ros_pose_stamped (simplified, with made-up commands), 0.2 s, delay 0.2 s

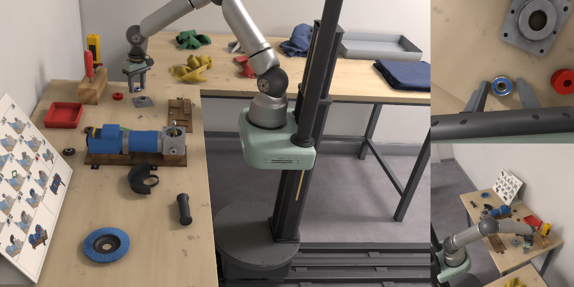R 552 -182 13, 0 0 -100, 70 71 0, 48. Camera 418 1464 847, -11 -83 -55, -99 7 8
pose: {position: {x: 0.5518, y: -0.1821, z: 0.0135}, orientation: {x: -0.381, y: -0.925, z: 0.001, w: 0.001}}
gripper: {position: 0.0485}

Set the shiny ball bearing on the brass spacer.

pose: {position: {x: 0.5516, y: -0.1825, z: 0.0133}, orientation: {x: -0.383, y: -0.924, z: 0.000, w: -0.001}}
gripper: {position: 0.0000}
